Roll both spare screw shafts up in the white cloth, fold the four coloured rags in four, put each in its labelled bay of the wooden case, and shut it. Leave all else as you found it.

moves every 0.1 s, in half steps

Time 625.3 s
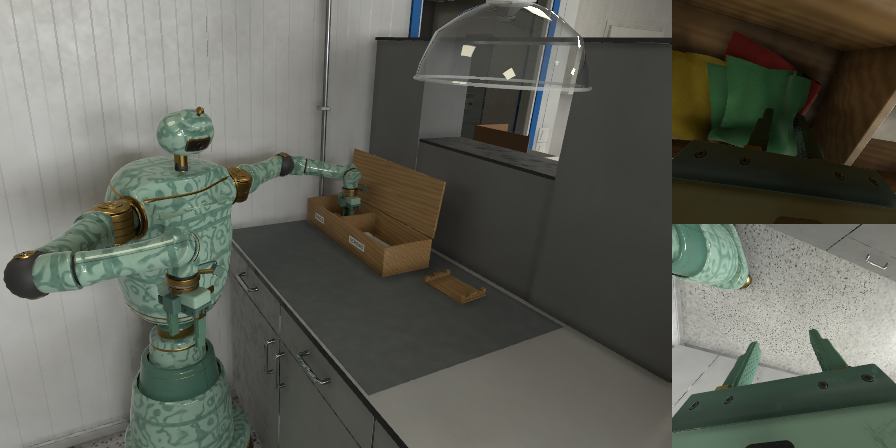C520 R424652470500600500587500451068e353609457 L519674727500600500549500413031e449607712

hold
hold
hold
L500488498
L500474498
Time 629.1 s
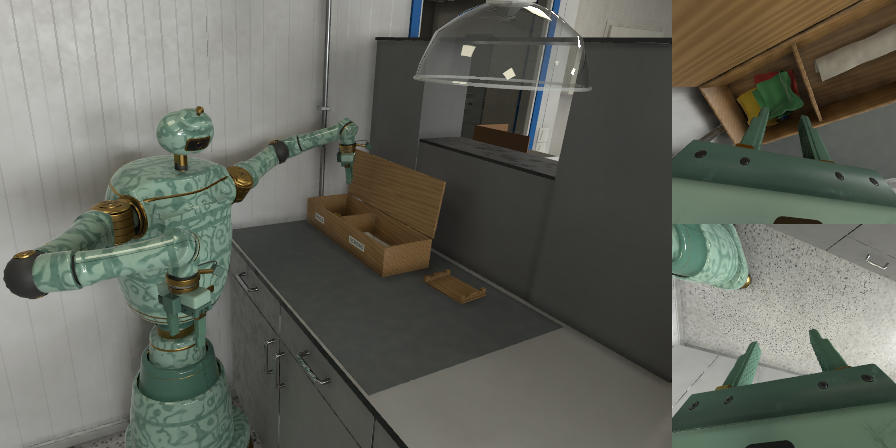C520 R424652470500600500587500451068e353609457 L519625724512599512484514402042e444595712

L514480486506530496503
L514480486508530498500
L512482484508528498500
L512482484506528496500
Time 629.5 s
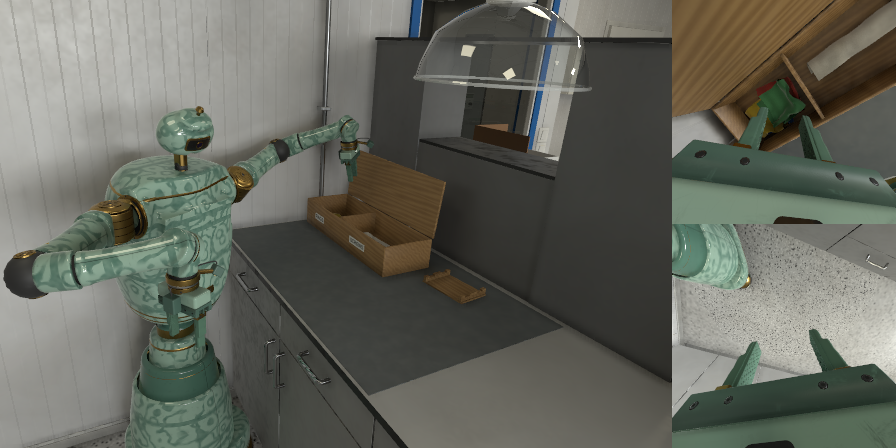C520 R424652470500600500587500451068e353609457 L521621721516598514466519408045e445594712

L512480486506530496504e506502498
L514480486506530496500
L514480484506528496500
L510482486506524498500
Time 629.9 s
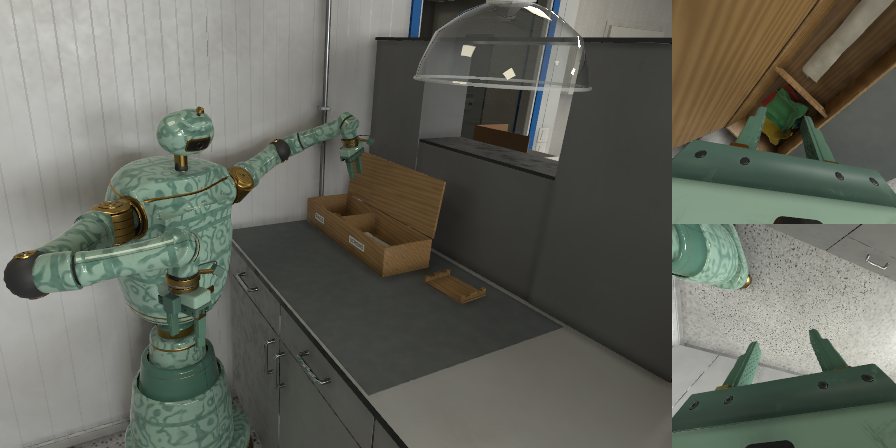C520 R424652470500600500587500451068e353609457 L525617717522596514445525420049e446593711

L508486490506522498500
L506490492504516498500
L504492496502510498500
L502496498
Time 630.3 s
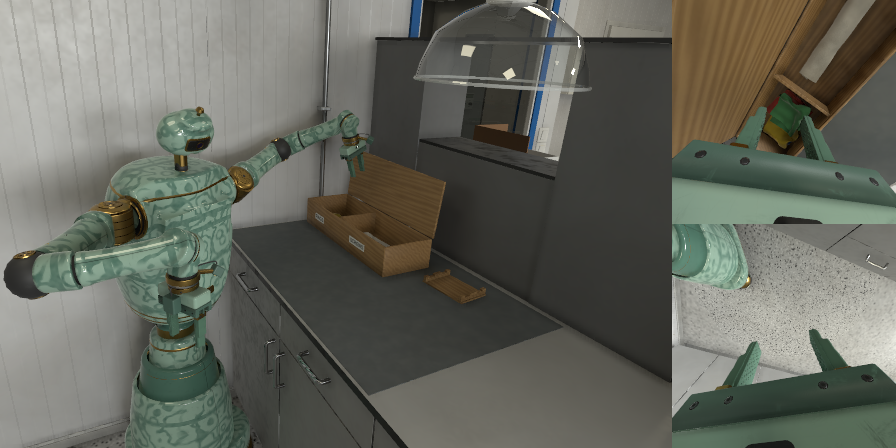C520 R424652470500600500587500451068e353609457 L526614715525596515436528428049e447592711

hold
hold
hold
L506488498502504498503
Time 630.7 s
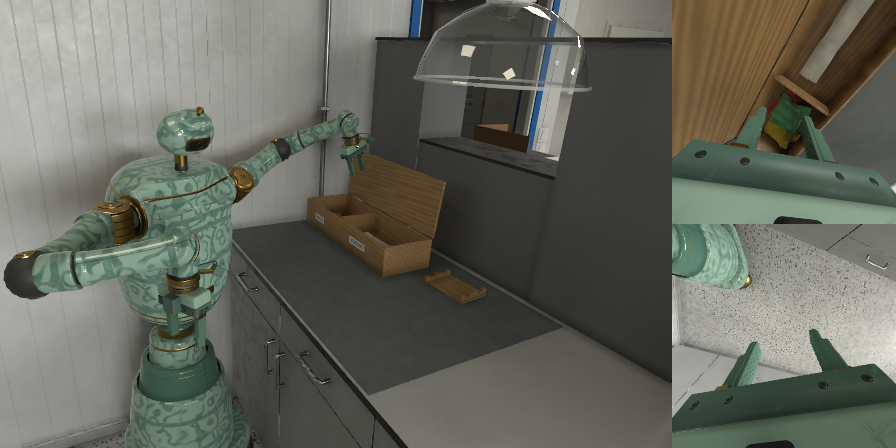C520 R424652470500600500587500451068e353609457 L526614715526596514436528429050e447592711

L512474496504506496505
L520462494506510496500
L528456494508512494500
L534454494510514494500
